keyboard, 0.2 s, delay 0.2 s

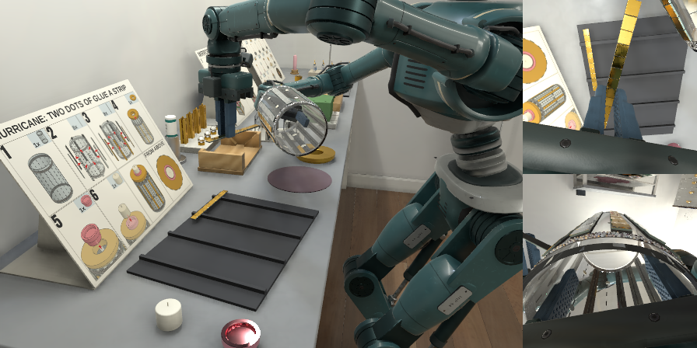R 61 273 970, 20 1 -98, 93 31 19, 82. L -71 266 841, 0 100 -1, 75 -1 -67, 11. Base. Camera 459, 0 40 92, 100 0 0

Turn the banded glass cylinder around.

R> z28 L> d19 r35 w16 e15 x5
